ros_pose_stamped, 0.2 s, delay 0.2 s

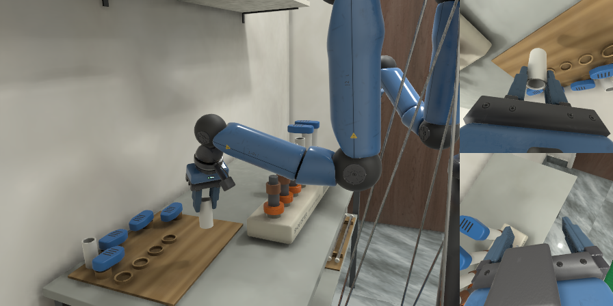R 489 -398 314, 65 -29 -71, -40 -91 0, 94. L 387 355 164, 34 -7 -94, 20 98 1, 34. Base. Camera -384 793 542, 80 -54 -27, -57 -82 -5
right_pose: {position: {x: 0.4890, y: -0.3981, z: 0.3135}, orientation: {x: 0.904, y: -0.191, z: 0.374, w: 0.080}}
right_gripper: {position: 0.0940}
left_pose: {position: {x: 0.3871, y: 0.3547, z: 0.1642}, orientation: {x: 0.101, y: 0.979, z: -0.016, w: 0.177}}
left_gripper: {position: 0.0342}
base: {forward: 0.0000, left: 0.0000, turn_left: 0.000}

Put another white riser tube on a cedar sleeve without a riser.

right_pose: {position: {x: 0.4888, y: -0.3980, z: 0.3136}, orientation: {x: 0.904, y: -0.191, z: 0.374, w: 0.079}}
left_pose: {position: {x: 0.4007, y: 0.2662, z: 0.2092}, orientation: {x: 0.100, y: 0.977, z: -0.020, w: 0.186}}
left_gripper: {position: 0.0260}
base: {forward: 0.0000, left: -0.0001, turn_left: 0.000}
